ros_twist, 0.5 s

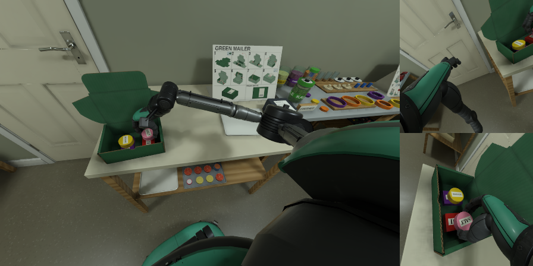R 527 -59 66, 1 0 -100, 75 66 1, 43, tips 15 16 124, 24 73 126, 7 75 125, -10 42 56, -22 42 51. L 433 328 172, 13 -16 -98, -97 19 -17, 96, tips 16 36 106, 21 -130 107, 4 -130 108, -13 -131 105, -31 -125 83. Base. Head -30 42. Camera 131 -42 483, 55 -37 -75, -50 -87 7

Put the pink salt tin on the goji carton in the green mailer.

right_twist: {linear: {x: 0.002, y: 0.000, z: -0.029}, angular: {x: 0.00, y: 0.00, z: 0.00}}
right_gripper: {position: 0.029}
right_thumb: {thumb_x: 0.000, thumb_y: 0.000, thumb_z: 0.000}
right_index: {index_x: 0.000, index_y: 0.000, index_z: 0.000}
right_middle: {middle_x: 0.000, middle_y: 0.000, middle_z: 0.000}
right_ring: {ring_x: 0.000, ring_y: 0.000, ring_z: 0.000}
right_little: {little_x: 0.000, little_y: 0.000, little_z: 0.000}
left_twist: {linear: {x: 0.000, y: 0.000, z: 0.000}, angular: {x: 0.00, y: 0.00, z: 0.00}}
left_gripper: {position: 0.096}
left_thumb: {thumb_x: 0.000, thumb_y: 0.000, thumb_z: 0.000}
left_index: {index_x: 0.000, index_y: 0.000, index_z: 0.000}
left_middle: {middle_x: 0.000, middle_y: 0.000, middle_z: 0.000}
left_ring: {ring_x: 0.000, ring_y: 0.000, ring_z: 0.000}
left_little: {little_x: 0.000, little_y: 0.000, little_z: 0.000}
cmd_vel: {linear: {x: 0.000, y: 0.000}, angular: {z: 0.000}}
head: {pan: 0.00, tilt: 0.00}
